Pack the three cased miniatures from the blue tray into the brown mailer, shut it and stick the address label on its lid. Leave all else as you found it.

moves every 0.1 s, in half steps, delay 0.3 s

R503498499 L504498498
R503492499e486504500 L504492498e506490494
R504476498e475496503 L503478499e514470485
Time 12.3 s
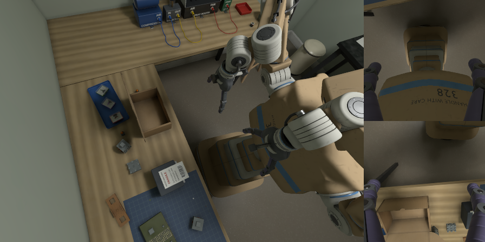C568 R550646335500600500526500403126t500426646i500574647e584577380 L576633274500600500474500597126t500575646i500426647e623575243

R504458498e481476500 L504460498e519452481
R504448498e495460497 L504448498e520444487
R503446499e502454494 L504446498e518446490
R503454499e500456496 L503454499e511452490
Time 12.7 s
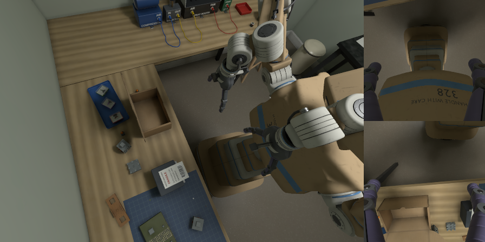C568 R550643335500600500526500403126t500426646i500574647e582577380 L576630274501600500474501597126t500575646i500426647e625572242

R501466498e496462500 L501464498e505454489
Le502472489
hold
hold
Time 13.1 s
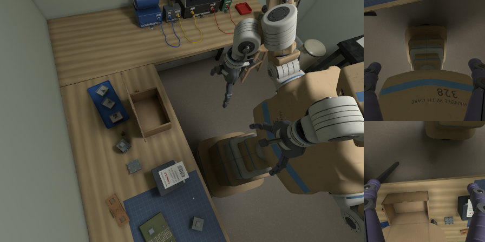C568 R550633335500600500526500403126t500426646i500574647e582568380 L576620274500600499474501597126t500575646i500426647e629561239

R504494498
hold
L504498498502498501500
L501510484504488500500
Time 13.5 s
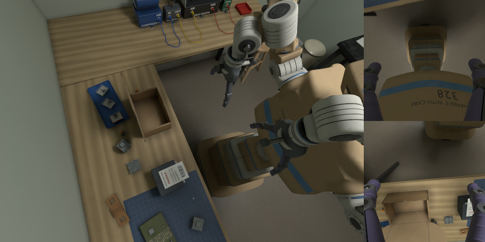C568 R550633335500600500526500403126t500426646i500574647e581565380 L576619274500600500474500597126t500575646i500426647e630557238

L499526468507472500500
L498536458512452500500
L497538456515436498500
L498540454519428496500
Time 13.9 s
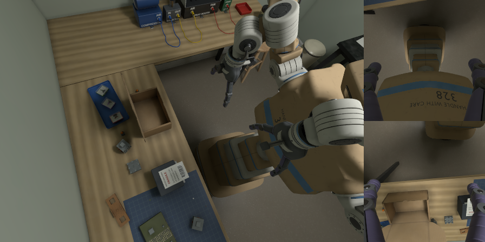C568 R550632335500600500526500403126t500426646i500574647e581565380 L575620272500600502469498595126t500575646i500426647e629557236

L500538455519428493500
L500540455520426491500
L499538457518428490500
L497540456520428487500
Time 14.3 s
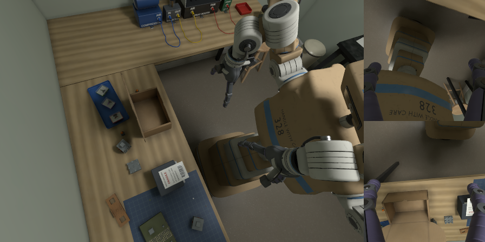C568 R550632335500600500526500403126t500426646i500574647e581565380 L574629263499599513430490570126t500575646i500426647e623559218

L498540454521428482500
L498540454522430481500
L499538457520432480500e503550428
L499540457519430477500e508550432
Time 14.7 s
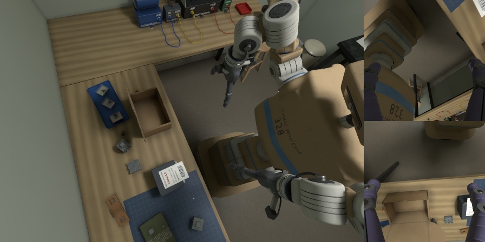C568 R550632335500600500526500403126t500426646i500574647e581565380 L573638255497596527403490524126t500575646i500426647e618567197

L498538458520432475500e509552437
L499540457523432472500
L497540456522434469500
L497540456523434467500
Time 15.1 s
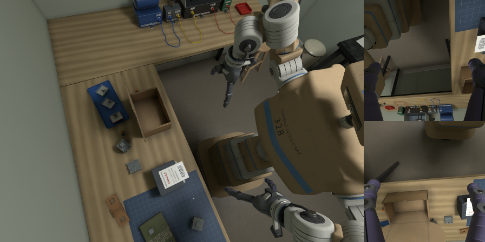C568 R550632335500600500526500403126t500426646i500574647e581565380 L573646246495592539403506475126t500575646i500426647e618578181

L498540458521436466500
L499542457522440465500
L496542455521446466500
L496540457515462476500
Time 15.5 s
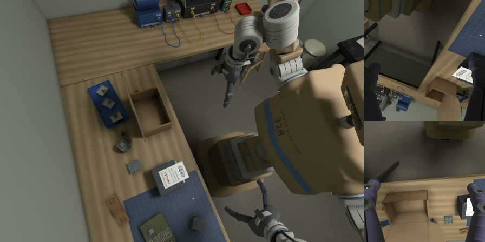C568 R550632335500600500526500403126t500426646i500574647e581565380 L572654238494587550426529440126t500575646i500426647e622591168

L497532467505482489500
L499518483
L502504497500500500500
hold
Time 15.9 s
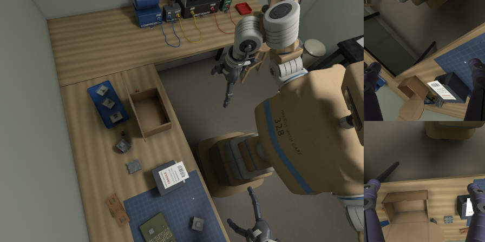C568 R550632335500600500526500403126t500426646i500574647e581565380 L571664228492580560463553424126t500575646i500426647e627602160

hold
L502496501
hold
hold
L502494504
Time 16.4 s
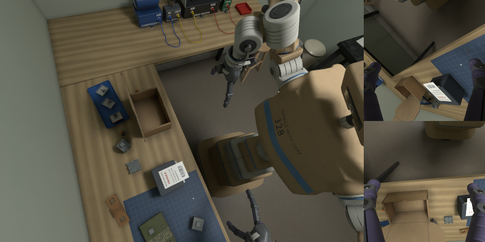C568 R550632335500600500526500403126t500426646i500574647e581565380 L571666227492580560463553424126t500575646i500426647e628604159

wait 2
L502496501
hold
B501498501
B504493503
B508485507
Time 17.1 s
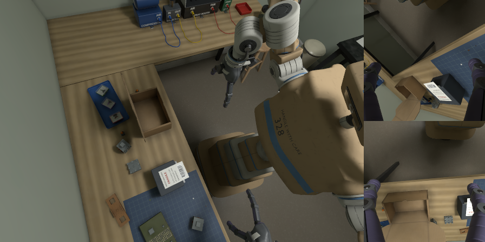C568 R550632335500600500526500403126t500426646i500574647e581565380 L571665227492580560463553424126t500575646i500426647e627604159

B514476512
B519467516
B523460519
B527453522
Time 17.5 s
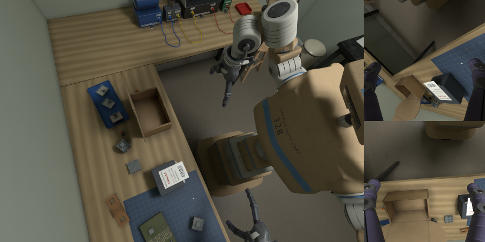C568 R548632336500600501527501404126t500426646i500574647e578565382 L569665228491580560464554424126t500575646i500426647e626604162

B530447525
B533443528
B535441529
B536439530
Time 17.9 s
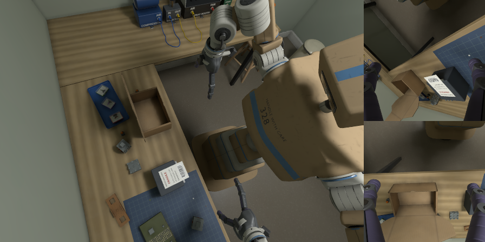C568 R532632344500600500532500405126t500426646i500574647e561565391 L560665237488580559468553422126t500575646i500426647e620604174

B536437530
B536438530
B535440529
B533444527
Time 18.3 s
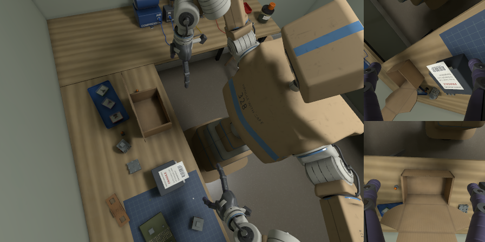C568 R508632354500600500539500408126t500426646i500574647e532565403 L544665250483580558475553419126t500575646i500426647e610604192

B530448525
B526455522
B522460519
B518468515
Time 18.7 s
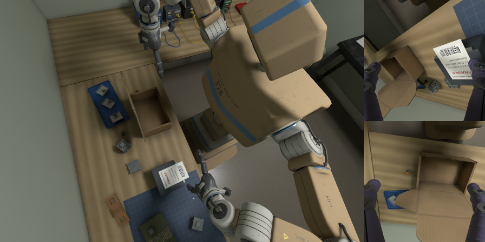C568 R483632363500600500547500412126t500426646i500574647e503565414 L527665262479580556482553417126t500575646i500426647e598604210

B513477511
B508486507
hold
hold
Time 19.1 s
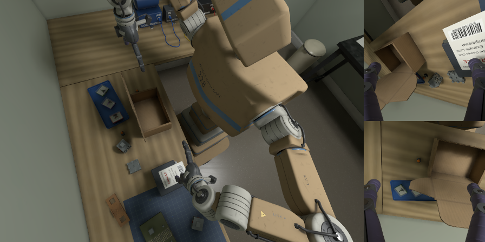C568 R465633368500600500552500414126t500426646i500574647e483565420 L515665270476580555487553416126t500575646i500426647e590604221

hold
hold
hold
hold
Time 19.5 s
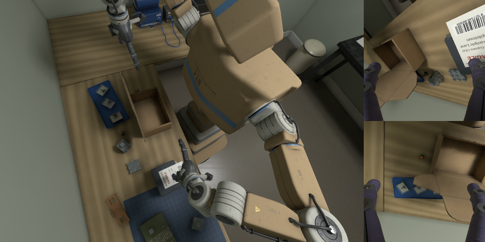C568 R462632368500600500553500415126t500426646i500574647e479565421 L513665271475580555487553416126t500575646i500426647e588604223

hold
R500498504t500501500i500499500
R487500518500498500500t500512500i500488500e503498507
R467504534500494500500e509496515
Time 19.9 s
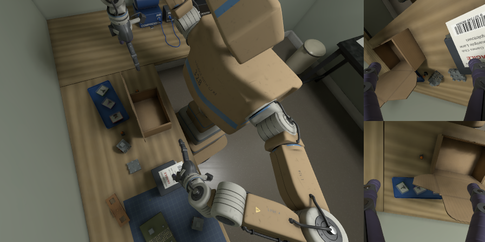C568 R462632368500600500553500415126t500426646i500574647e479565421 L513665271475580555487553416126t500575646i500426647e587604223

R437514540498480499500t500510499i500490499e501502513
R410526533496468500500t500507499i500490499e483512497
R395540509494454498500t500506500i500496500e466520467
R391548481494446498500t500506500i500495500
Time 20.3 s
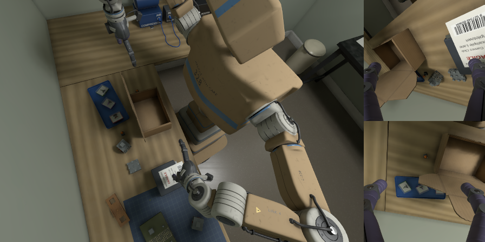C568 R457633372500600500556500417109t500437646i500562647e480565422 L513665271475580555487553416126t500575646i500426647e587604223

R399556455494438501500t500498501i500493501
R412560437492434502500t500510502i500474500e445550411
R428568423489430502500t500502500i500499500e443566410
R446576414488428504500t500509500i500492500e450574411
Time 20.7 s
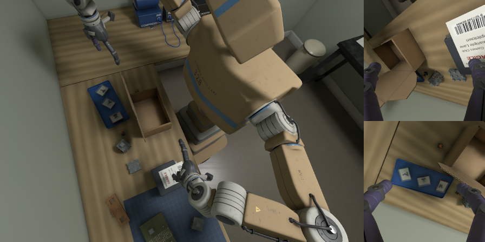C568 R435642372504600497580495441095t500444646i500555647e474569417 L513665271475580555488553416126t500575646i500426647e587604223

R478580408488426504500t500497498i500512499e460576425
R506586404487420506500t500497499e466574441
R530590415485422505500e471566467
R545592429485424505500e473562483
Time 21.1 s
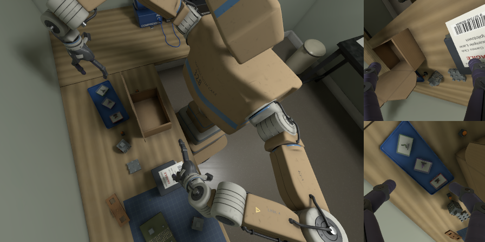C568 R422657355506600493599493487078t500450647i500544647e464580399 L513665271475580555487553416126t500575646i500426647e588604223

R547592445485434505500
R541590462488448504500
R530574479492470502500
R518548490
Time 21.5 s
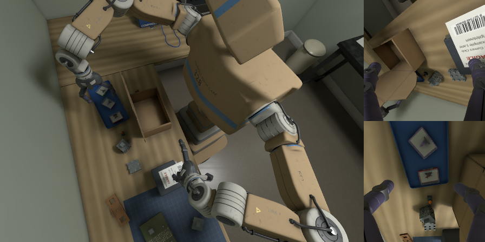C568 R427676339509599488591497541090t500446646i500553646e458594391 L513665271475580555487553416126t500575646i500426647e588604223

R508524498497498501500
hold
R502498501500500500500
hold
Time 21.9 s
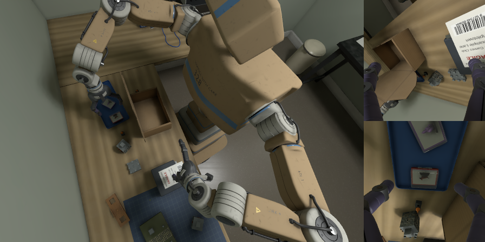C568 R432690334510599486582500557091t500446646i500553646e454602390 L513665271475580555487553416126t500575646i500426647e588604223

hold
hold
hold
R504496505
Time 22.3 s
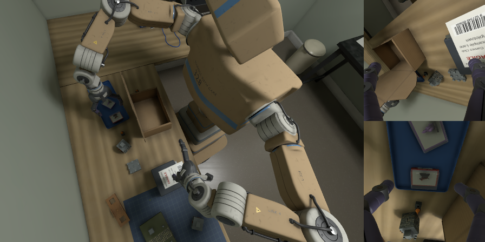C568 R432690334510599486582500557091t500446646i500553646e454603390 L513665271475580555487553416126t500575646i500426647e588604223

hold
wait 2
R507512493t500515500i500489500
R513528482500502500500t500516500i500488500
R515538481t500512500i500488500
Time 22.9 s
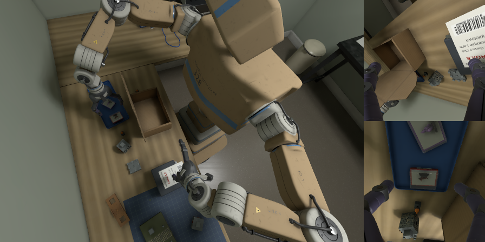C568 R432690334510599486582500557091t500446646i500553646e454602390 L513665271475580555487553416126t500575646i500426647e588604223

R511538486t500503500i500488500
R508536495497502501500i500488500
R503528499497502501500t500506500i500490500
R501516503t500504500i500495500
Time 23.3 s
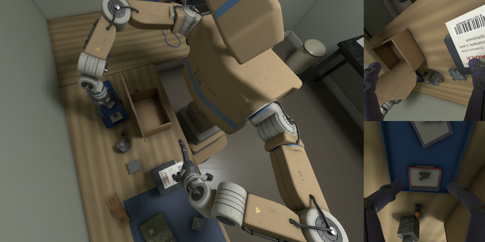C568 R434696331510599486583500556064t500461646i500541646e454606388 L513665271475580555487553416126t500575646i500426647e588604223

Rt500501500i500499500
Rt500503499i500492499
Rt500508498i500486497
R502496504t500511498i500483496
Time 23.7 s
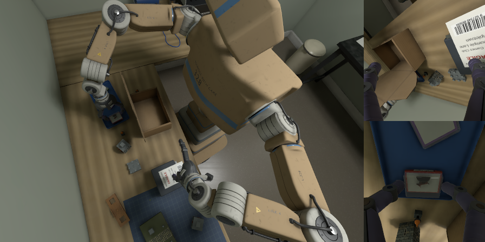C568 R435701330510598485583500556055t500462646i500533647e453610387 L513665271475580555487553416126t500575646i500426647e588604223

R502476504
R502452504
R499424509500504500500
R498404518503508499500
R494388532503518499500
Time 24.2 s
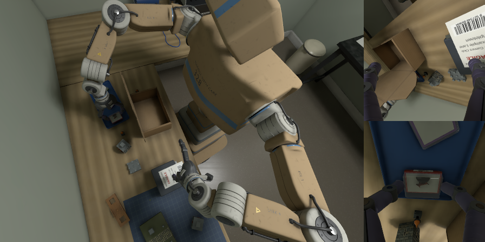C568 R435700330510598485583500556053t500462646i500532646e453609387 L513665271475580555487553416126t500575646i500426647e588604223

R493382545503526499500
R493382560504534500500
R492388568506540499500
R495388575506546499500e533432545
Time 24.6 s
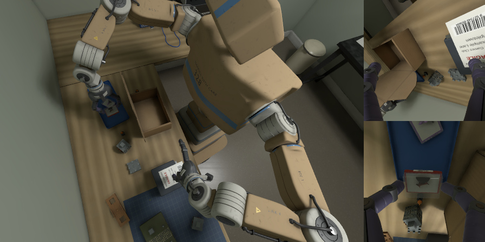C568 R434682333508599485586500550053t500462646i500532646e455598392 L513665271475580555487554416126t500575646i500426647e588604223

R502394579506548499500e541430547
R515400585506550499500e547432553
R530404588504552500500e553436562
R557420581504554500500e556446573
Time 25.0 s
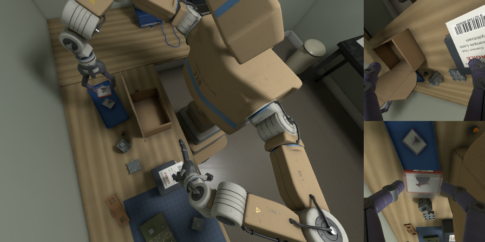C568 R432658346504599486597499524053t500462646i500532646e460585403 L513665271475580555487554416126t500575646i500426647e588604223

R584442570503556499500e553462576
R607478544503558499500e536484570
R620512517503558499500e515500547
R619540488502558501500e497506512
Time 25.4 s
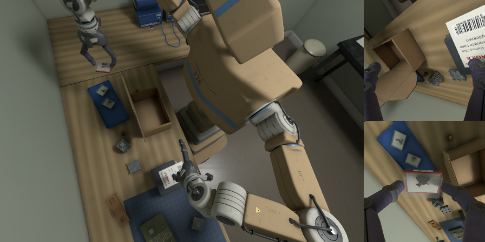C568 R437639363498599488599500488053t500462646i500532646e471572418 L513665271475580555487554416126t500575646i500426647e588604223

R608560464500558500500e482506472
R585576440497558501500e468508430
R560582427496558500500e468510397
R538592418494556501500e471520378
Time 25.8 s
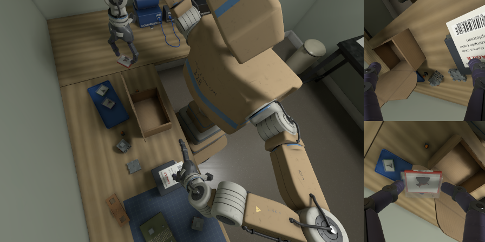C568 R460640368492599490586502449053t500462646i500532646e475570429 L513665271475580555487553416126t500575646i500426647e587604223

R519594417494552501500e476532374
R506596428494540501500e476544385
R498588444494524501500e477548412
R496570462496512500500e482544439
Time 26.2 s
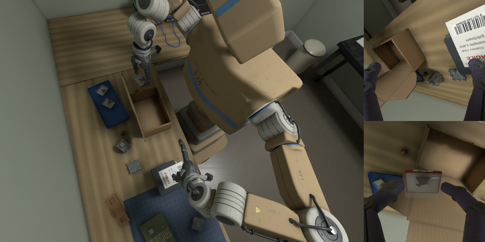C568 R472657354486599493558503419053t500462646i500532646e470571410 L513665271475580555487553416126t500575646i500426647e587604223

R496548476496506500500
R499524490
hold
hold
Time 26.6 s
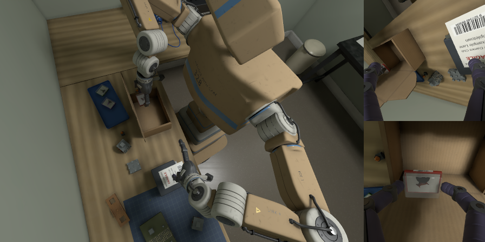C568 R472674341484599494540501408053t500462646i500532646e467580391 L513665271475580555487553416126t500575646i500426647e588604223

hold
R496516500
R490534496
R489548495500498500500
